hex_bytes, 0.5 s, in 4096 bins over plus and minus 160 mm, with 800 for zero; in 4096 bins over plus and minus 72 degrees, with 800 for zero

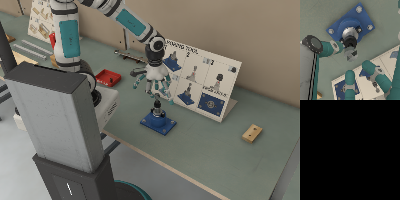R -11 842 1056, 0 100 0, 60 0 80, 44, tips 0 -31 146, 99 -32 139, 17 23 146, -18 24 146, -101 -33 139. Base. Camera 1864, -3 64 76, 100 5 0

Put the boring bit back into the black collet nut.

52864E5617FB8007FF9EE8007E58038637DF7B081481E8057ED8148027B27E07B8800800800
